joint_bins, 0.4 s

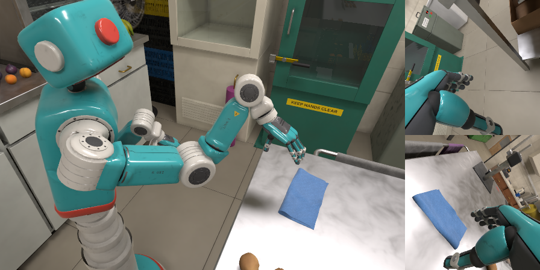R joints 70 -2 0 89 -36 -116 24, 445 -205 977, 6 -7 -100, 66 -75 9, 61, tips 10 -5 82, 14 66 83, 3 67 83, -8 67 80, -19 66 69. L joints 6 7 -36 144 -16 -111 28, 252 54 796, -6 0 -100, -100 0 6, 63, tips 10 8 81, 14 -69 82, 3 -70 83, -8 -70 80, -19 -69 68. Torso joints 274. Camera 120 -546 1351, 29 74 -60, 94 -35 2

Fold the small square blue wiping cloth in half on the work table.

124 113 137 137 108 131 116 247 128 128 128 128 128 128 128 128 128 128 128 128 128 128 128 127 129 128 127 128 131 129 255 128 128 128 128 128 128 128 128 128 128 128 128 128 128 128 130
